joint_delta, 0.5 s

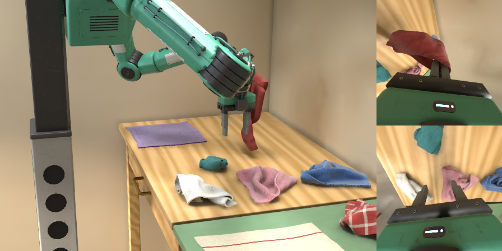R joints 45 43 -78 112 53 -85 -29, 443 -180 309, -2 -1 -100, 99 10 -2, 61. L joints 18 18 -37 108 22 -60 101, 603 34 409, 62 -47 -63, 54 -32 78, 4. Torso joints 885. Base. Camera -136 -1748 846, 25 92 -30, 97 -26 0

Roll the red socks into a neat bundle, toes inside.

L588468490470584249540497 B500500500
